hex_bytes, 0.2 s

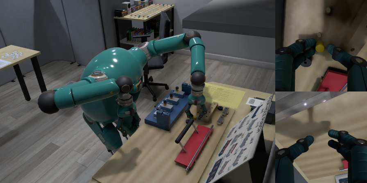R -91 709 845, -1 100 0, 77 1 63, 28, tips 0 -23 145, 12 22 146, -12 21 146. L 256 823 1059, 0 100 0, 96 0 -29, 22, tips 0 20 145, 12 -19 147, -12 -20 146. Base. Camera 852, -4 52 86, 100 7 0

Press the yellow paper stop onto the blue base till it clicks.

800800800800800800C64800800800800800800800800800800800800800800800E418007CB800800832800800829800800800800
